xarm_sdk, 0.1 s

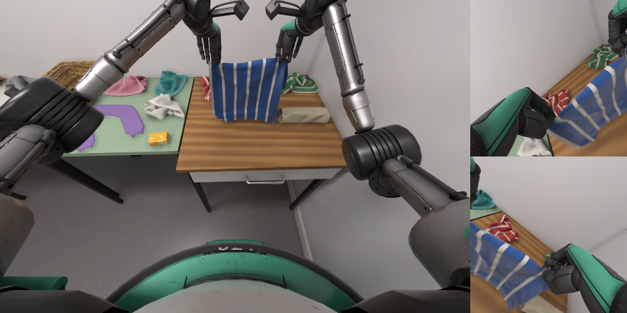R 676 -159 1093, 14 1 -99, 99 7 14, 0, tips 19 48 121, 24 59 126, 5 51 124, -13 50 122, -27 52 109. L 669 63 1094, 14 -1 -99, -99 7 -14, 0, tips 13 -46 121, 21 -52 126, 3 -54 125, -13 -47 122, -28 -49 109. Base. Head 0 52. Camera 105 0 1347, 57 0 -82, 0 -100 0
right.set_servo_cartesian([675.8, -158.8, 1093.4, 171.8, -0.1, 94.1])
right.set_gripper_position(0)
right.move_thumb(18.9, 47.8, 120.7)
right.move_index(23.9, 59.1, 125.7)
right.move_middle(4.6, 51.4, 123.8)
right.move_ring(-12.5, 49.8, 121.9)
right.move_little(-27.2, 52.3, 109.2)
left.set_servo_cartesian([668.6, 62.7, 1093.6, -172.2, -0.3, -94.4])
left.set_gripper_position(0)
left.move_thumb(12.6, -46.1, 121.1)
left.move_index(21.3, -52.4, 125.6)
left.move_middle(2.9, -53.9, 124.9)
left.move_ring(-12.8, -47.3, 122.0)
left.move_little(-27.6, -48.9, 109.2)
base.move(0.0, 0.0, 0.0)
head.move(0.0, 51.5)

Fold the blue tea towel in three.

right.set_servo_cartesian([664.1, -159.1, 1082.3, 171.9, -0.2, 94.0])
right.move_thumb(19.2, 69.2, 108.3)
right.move_index(20.1, 39.1, 117.3)
right.move_middle(4.9, 45.1, 120.5)
right.move_little(-27.2, 52.2, 109.2)
left.set_servo_cartesian([656.4, 62.7, 1082.7, -172.2, -0.3, -94.4])
left.move_thumb(20.0, -76.7, 102.3)
left.move_index(18.8, -30.4, 114.5)
left.move_middle(5.1, -42.4, 119.6)
left.move_ring(-12.8, -47.9, 122.0)
left.move_little(-27.3, -49.5, 109.1)
base.move(-0.1, 0.0, 0.0)
